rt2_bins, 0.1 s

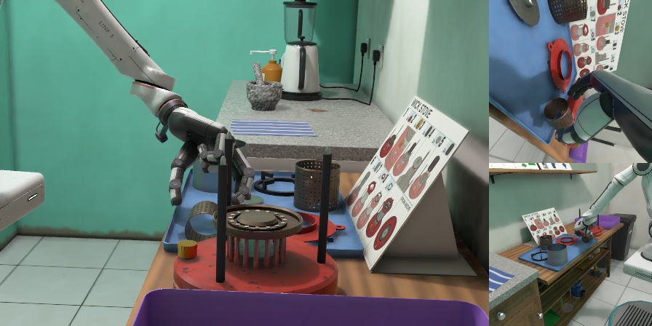R 618 -22 83, 10 -70 -70, 99 14 0, 95, tips 21 8 177, 34 124 178, 9 124 178, -14 57 94, -30 55 85. Camera 901 -1369 492, -15 96 -24, 99 16 3

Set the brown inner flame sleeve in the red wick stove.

0 129 123 123 130 127 129 78 128 128 128 128 128 128 128 128 128 128 128 128 128 128 128
